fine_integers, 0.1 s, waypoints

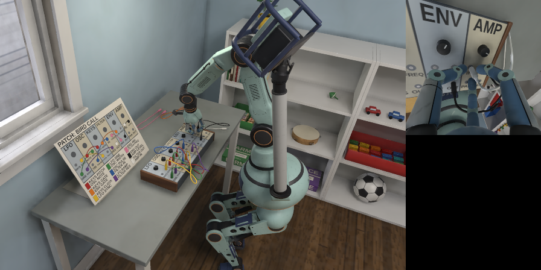R 295 -144 825, -16 -28 -95, -56 -77 32, 21, tips 0 -22 148, 16 6 146, -15 6 146. Base. Camera 155 1247 1787, 6 -81 -58, -99 -12 7
29481,-14437,82464,26872,-8682,-959,2133,0,-2226,14770,1602,601,14621,-1543,619,14598,0,0,0

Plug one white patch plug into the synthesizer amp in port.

29529,-14834,82664,29311,-10990,-5,2484,0,-2186,14769,1792,994,14644,-1824,928,14614,-2,11,-1
